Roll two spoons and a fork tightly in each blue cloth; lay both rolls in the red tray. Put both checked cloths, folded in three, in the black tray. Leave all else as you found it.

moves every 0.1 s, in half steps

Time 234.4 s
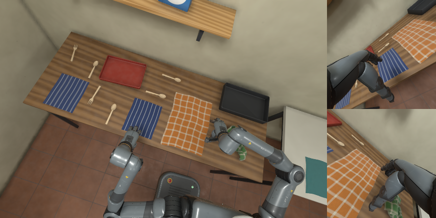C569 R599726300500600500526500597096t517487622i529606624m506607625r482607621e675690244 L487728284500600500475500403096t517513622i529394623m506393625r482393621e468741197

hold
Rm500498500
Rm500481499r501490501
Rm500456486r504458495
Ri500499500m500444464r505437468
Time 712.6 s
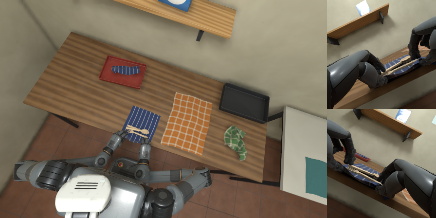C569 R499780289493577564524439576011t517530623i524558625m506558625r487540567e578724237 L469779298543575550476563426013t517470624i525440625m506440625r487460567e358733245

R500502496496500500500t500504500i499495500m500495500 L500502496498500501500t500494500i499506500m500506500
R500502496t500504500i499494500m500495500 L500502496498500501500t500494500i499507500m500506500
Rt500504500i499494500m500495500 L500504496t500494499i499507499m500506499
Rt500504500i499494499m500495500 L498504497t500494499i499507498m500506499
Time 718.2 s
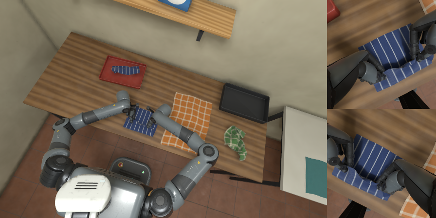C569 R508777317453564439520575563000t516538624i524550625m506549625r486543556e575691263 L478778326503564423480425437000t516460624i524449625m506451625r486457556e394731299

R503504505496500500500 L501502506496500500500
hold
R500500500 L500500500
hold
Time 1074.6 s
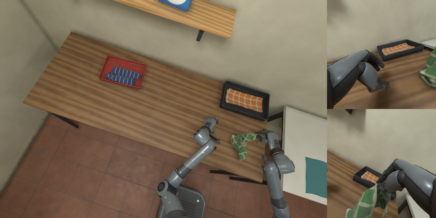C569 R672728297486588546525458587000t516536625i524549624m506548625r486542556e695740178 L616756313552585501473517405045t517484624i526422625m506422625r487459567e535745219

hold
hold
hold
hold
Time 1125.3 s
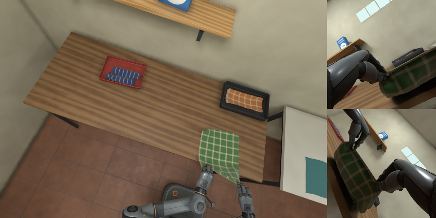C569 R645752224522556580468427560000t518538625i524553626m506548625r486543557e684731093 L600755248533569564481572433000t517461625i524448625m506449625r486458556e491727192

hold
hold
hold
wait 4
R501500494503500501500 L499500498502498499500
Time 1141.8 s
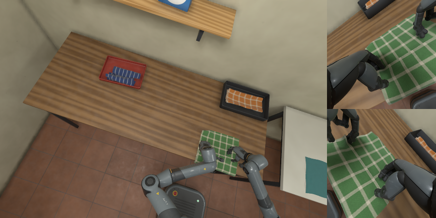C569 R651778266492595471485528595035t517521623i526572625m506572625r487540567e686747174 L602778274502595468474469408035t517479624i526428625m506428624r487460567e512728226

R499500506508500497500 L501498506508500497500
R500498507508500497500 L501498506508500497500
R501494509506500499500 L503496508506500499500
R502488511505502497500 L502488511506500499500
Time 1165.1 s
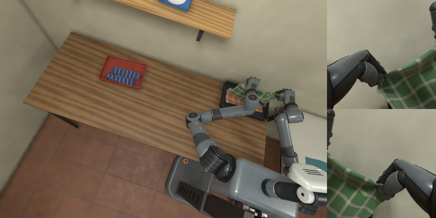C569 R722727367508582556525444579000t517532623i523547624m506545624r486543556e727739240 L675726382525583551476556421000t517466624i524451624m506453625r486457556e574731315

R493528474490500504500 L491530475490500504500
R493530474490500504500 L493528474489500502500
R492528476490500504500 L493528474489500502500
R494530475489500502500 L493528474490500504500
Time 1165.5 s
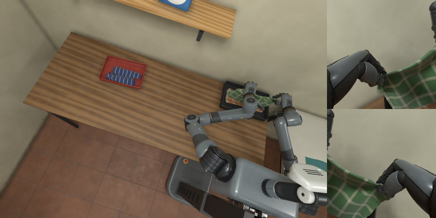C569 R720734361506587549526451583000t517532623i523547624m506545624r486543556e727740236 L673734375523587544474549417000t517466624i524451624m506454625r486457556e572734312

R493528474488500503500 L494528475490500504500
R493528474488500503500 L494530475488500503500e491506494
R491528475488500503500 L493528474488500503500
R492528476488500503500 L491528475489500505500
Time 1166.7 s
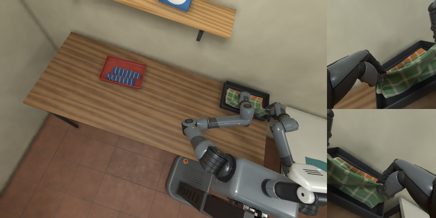C569 R716749347500595531529471591000t517532623i523547624m506545624r486543556e727742228 L669749362517595525472529409000t517466624i524451624m506453625r486457556e570739307

hold
hold
L500500500
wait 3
R498506497497500499500 L499506498497500499500
R497512492494500501500 L498512497494502501500
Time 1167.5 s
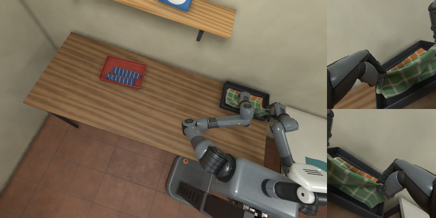C569 R716749347500595530529471591000t517532623i523547624m506545624r486543556e727742228 L669749362517595525472529409000t517466624i524451624m506453625r486457556e570739307

R496518490492502503500 L497520495492502503500
R495524492490502504500 L497526495489502505500
R496528498486502504500 L498528501486502504500
R501528506483502506500 L501526509484502505500
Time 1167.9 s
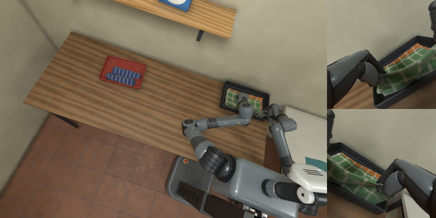C569 R715754345498597523531479593000t517532623i523547624m506545624r486543556e727743229 L668755361515597517469521407000t517466624i524451624m506453625r486457556e570739306

R503524517483500506500 L505524516483502506500
R506520525483500506500 L508520524483500506500e519484519
R508514528483500506500 L508514528483500506500
R508510528484500505500 L509510530484500505500
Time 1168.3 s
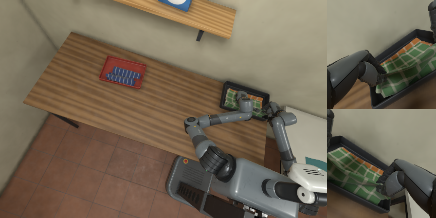C569 R716759350494599510531493595000t517532623i523547624m506545624r486543556e727740237 L669759365510599504468507405000t517466624i524451624m506453625r486457556e574736310

R506510529486500504500 L509508530486500504500
R507510531486500504500 L508508528486500504500
R509510530486500504500 L508510528486500504500
R509510530486500504500 L509512530486500504500
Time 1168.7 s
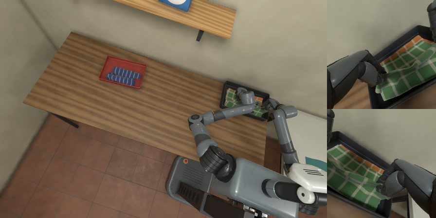C569 R718761355491600500531503595000t517532623i523547624m506545624r486543556e726736246 L671761370507600494468497405000t517466624i524451624m506453625r486457556e580733313

R508512528489500505500 L508514528489500505500
R507514526490500504500 L507516526490500504500
R506518525490500504500 L507516526490500504500
R507518526489500502500 L507516526489500502500
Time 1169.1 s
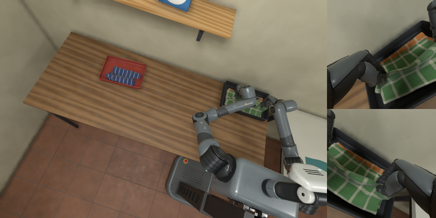C569 R719765361487599490531514594000t517532623i523547624m506545623r486543556e724732255 L673765377504599484469486406000t517466624i524451624m506453625r486457556e586730316

R507518526489500502500 L508518524489500502500
R506518525492500503500 L508520524492500503500
R506520522494500501500 L506520522495500503500
R507522519495500503500 L504522518495500503500
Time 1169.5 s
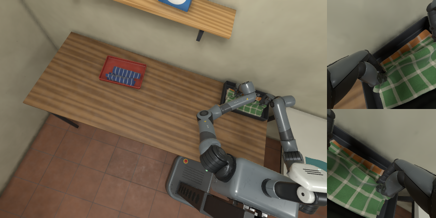C569 R721769366486597483531521593000t517532623i523547624m506545623r486543556e721728262 L674769382502597478469479407000t517466624i524451624m506453624r486457556e592727317

R505520516497500502500 L505520516496500500500
R503518512496500500500 L504518514496500500500
R502514511 L502512511
R503506508 L501508506
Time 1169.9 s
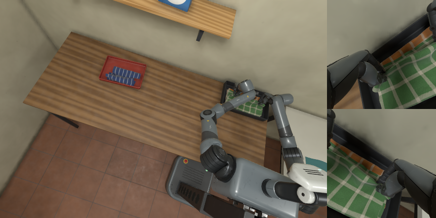C569 R722773369484597480530524592000t517532623i523547624m506545623r486543556e719725266 L675773385501597475469476408000t517466624i524451624m506453624r486457556e595725318

L502504503500500500500
R500500500
hold
hold
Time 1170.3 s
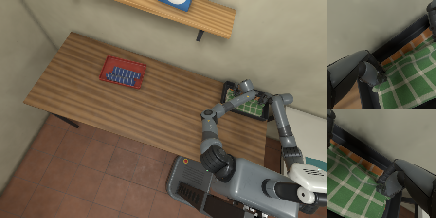C569 R722773370485597480530524592000t517532623i523547624m506545623r486543556e718725267 L675773385501597474469476408000t517466624i524451624m506453624r486457556e596724318

R499500503496492505500 L499500503494508499500
R501502506491486508500 L500500504490514499500
R501502509489484509500 L503502505487518498500
R501502506491482508500 L503504505487518498500
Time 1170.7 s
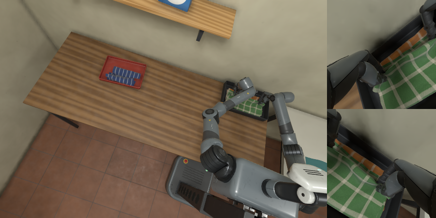C569 R722774371482595474522530593000t517532623i523547624m506545623r486543556e717721271 L675774386499595468461470413000t517466624i524451624m506453624r486457556e599722319

R503502505493486507500 L501502506487514498500
R500500504493490507500 L500498504490510499500
R498500501
L500500500
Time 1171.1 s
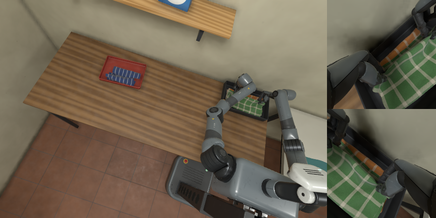C569 R722774371480592468512535593000t517532623i523547624m506545623r486543556e714715276 L675774387497592462454465418000t517466624i524451624m506453624r486457556e603718320

hold
hold
R501500502503502498500i500497499m500499499 L501500502504498500500i500505498
R503500505506506494500t501504499i500503501m500505501r500499502 L500500504507494500500t501494498i500499500m500497500r500501502
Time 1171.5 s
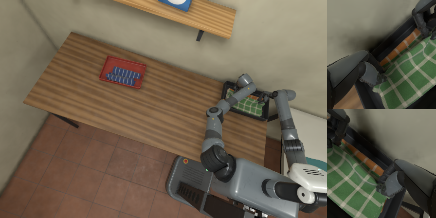C569 R722774371480593468513535593000t517532623i523547624m506545623r486543556e714716276 L676774387497593462455465418000t517466624i524451624m506453624r486457556e602718320

R501500506508508495500t500497500i501514502m500516502r500499505 L500500504509492499500t500503499i501488501m500485500r500501505
R501498506508508495500t500491501i502521501m500521502r500497508 L501500506509492499500t500510499i502479501m500483500r500504507
R503498505508508495500t500490501m500516500r500499506 L503500508510492501500t500512500i502480500m500481501r500503507
R503498508508506495500i501513499m500512499r500499505 L503498508512492500500t500509500i501487499m500488500r500500506
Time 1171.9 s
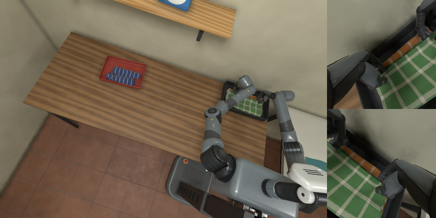C569 R723774373483595475520528594022t517526624i525565625m506564625r487541563e715719273 L676774389499595469460472413021t517473623i525435625m506437625r487461563e601720319

R504500510508506495500r500500503 L503500508511492498500r500499504
R504500510508508495500i500502500m500504500 L501500509509492499500t500501500
R504500510510508496500 L502498511509494499500m500499500
R504500510510508496500 L502498511509494499500
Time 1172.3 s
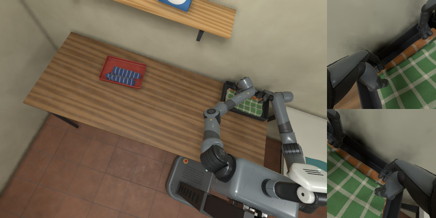C569 R724774375485597482526521594030t517523624i526570625m506570624r487541566e716721271 L676774391501597477464479409030t517477623i526430624m506430624r487460567e600721319

R504498510507508496500 L502498511509492499500
R504496510507506496500 L502498511510492496500
R504492510510504496500 L502494511510496496500
R504486510510502496500 L502488511510498496500
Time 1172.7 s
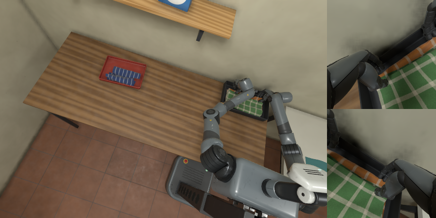C569 R725773378487599489531515594030t517523624i526570625m506570624r487541566e716722270 L677773393504599483469485406030t517477624i526430624m506430624r487460567e599722318

R504478510511500495500 L503478508512500497500
R501470506514500496500e519504486 L501470506512500497500
R500460500514500496500e525508475 L498458501514500496500
R499452494516500495500 L496452493516500495500e463508504
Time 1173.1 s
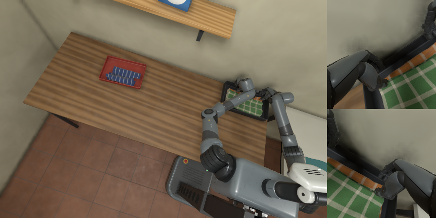C569 R725767380490600498531505595030t517523624i526570625m506570624r487541566e719724267 L678767395507600493468495405030t517477624i526430624m506430624r487460567e596723319

R498452485516500495500 L495452484516500495500
R495454480514500496500 L494456483513500494500
R496464482512500497500 L494462483511500495500
R496474486510500496500 L495472484510500496500
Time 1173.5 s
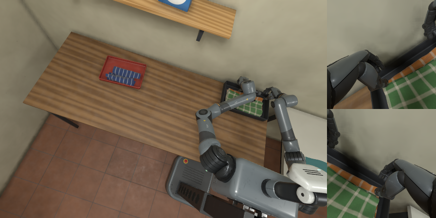C569 R724758377493599508531494595030t517523624i526570625m506570624r487541566e724728260 L677759393510599502468505405030t517477624i526430624m506430624r487460567e588726319

R497486492 L499486491
hold
hold
hold
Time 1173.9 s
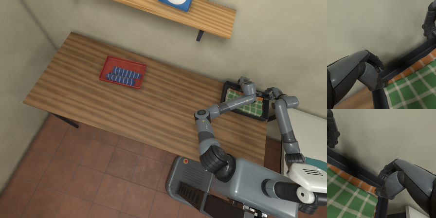C569 R724756376495599511531491595030t517523624i526570625m506570624r487541566e724728259 L676756391511599505468509405030t517477624i526430624m506430624r487460567e587726318

R497498488502500499500t500498500i500502500m500502501 L492496491503500501500t500503500i500497500m500497500
R493494474506500499500t500493500i501507500m500507501 L480492479506500499500t500508500i501491500m500491500
R488490458510502496500t500487500i501512500m500513500 L468490468510500496500t500514500i501486500m500486500
R483486449511502495500t500484500i502516500m500516500 L461488460511502495500t500517500i502484500m500483500
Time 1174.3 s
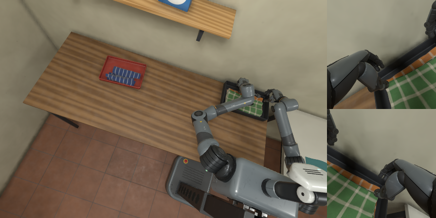C569 R723755371496599515532487594043t517517624i526577625m506577625r487541566e726732253 L673755388513599509469513406045t517484624i526422625m506422625r487460567e581729317

R482486445512502497500t500482500i502517500m500518500 L458486455511502495500t500518500i502483500m500483500
R484486444512502497500t500486500i501513500m500513500 L458486455511502495500i501489500e439518477
R484486444511500495500 L459486457512500497500
R484486444511500495500 L459488457512500497500
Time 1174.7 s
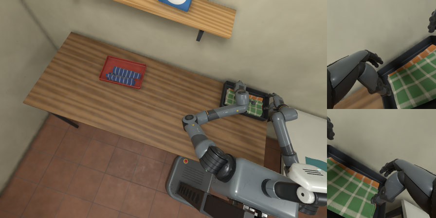C569 R720752361499597523532478592077t517500624i528593625m506594625r487541566e728738240 L665752380516597517468522408078t517500624i528406625m506406625r487460567e568734311

R482488445511502495500 L459488457511502495500
R482488445511502495500 L459486457511502495500
R483486447511502495500 L459486457512502497500
R485486446511502495500e501512441 L459488457512502497500
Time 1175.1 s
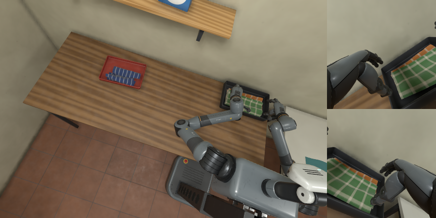C569 R716748348503594533532468589080t517498624i528594625m506595625r487541566e727743228 L655748370519594527468532411080t517502624i528406625m506405625r487460567e557737304

R485488446511500495500e500510439 L459488457511502495500
R482488445512500497500e495510439 L459488457513500494500
R482488445512502497500 L459488457513500494500
R485488446511502495500 L460488459512502497500e447494460
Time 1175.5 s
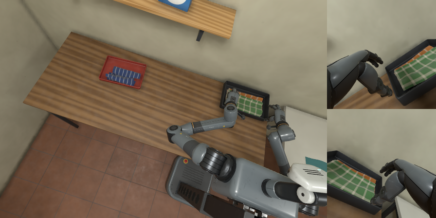C569 R712745336506591542532458585080t517498624i528594625m506595625r487541566e726745215 L647746361523590536469542415080t517502624i528406625m506405624r487460567e545738295

R485488446513502494500 L460488459512502497500e447488460
R483488447513502494500 L459488457511502495500
R482488445511502495500 L461486456511502495500
R483488447511502495500 L462486458511500495500
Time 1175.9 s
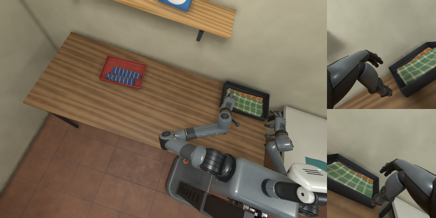C569 R709742325511586550531449580080t517498624i528595625m506595625r487541566e722746201 L638742352527586543468550420080t517502624i528406625m506405624r487460567e534736284

R485490453510500496500 L465490463511500495500
R487492461508500497500 L469492470510502496500
R492494472506500499500 L479494478506500499500e474484469
R496496482504500500500 L487496487504500500500
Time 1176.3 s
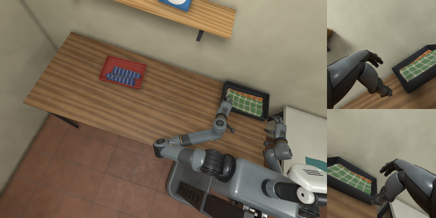C569 R706740317513583555531444577080t517498624i528595625m506595625r487541566e717746190 L632740345529582549469556423080t517502624i528406625m506405624r487460567e526733274

R499498491 L494500494
hold
hold
hold
